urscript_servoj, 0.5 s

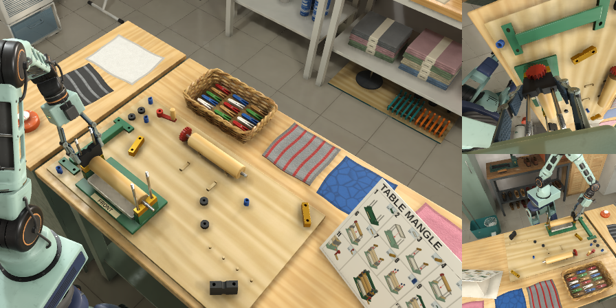R joints -9 26 18 114 -27 61 -26, 394 81 140, -12 -36 -93, 94 -33 1, 75. Torso joints 415. Base. Camera -270 -619 1253, 58 20 -79, 37 -93 3
servoj([-0.1623, 0.4533, 0.3181, 1.9944, -0.4715, 1.0561, -0.4581])
rq_move(117)
set_torso([0.415])
set_base([0.000, 0.000, 0.0000])

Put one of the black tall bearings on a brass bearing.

servoj([-0.1625, 0.4666, 0.3157, 1.9951, -0.4753, 1.0457, -0.4561])
rq_move(92)
set_base([0.000, 0.000, 0.0002])
